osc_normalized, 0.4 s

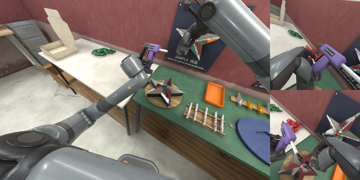R 616 -101 1127, -19 21 -96, 97 -10 -21, 12, tips 17 33 122, 25 61 123, 6 63 124, -14 65 121. L 621 53 1056, 63 -63 -46, -67 -73 9, 39, tips 17 -22 123, 27 -88 125, 6 -67 125, -15 -70 121. Base. Camera 127 18 1344, 65 15 -75, 23 -97 0

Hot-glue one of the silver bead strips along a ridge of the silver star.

[-0.158, -0.173, -0.232, -0.006, -0.094, 0.429, 0.59, -0.004, -0.025, 0.009, -0.002, 0.019, 0.004, 0.000, 0.012, 0.006, 0.000, 0.000, 0.000, -0.065, -0.052, 0.009, -0.242, 0.344, -0.132, 0.50, 0.000, 0.000, 0.000, 0.000, 0.000, 0.000, 0.000, 0.000, 0.000, 0.000, 0.000, 0.000, 0.000, 0.000, 0.000]
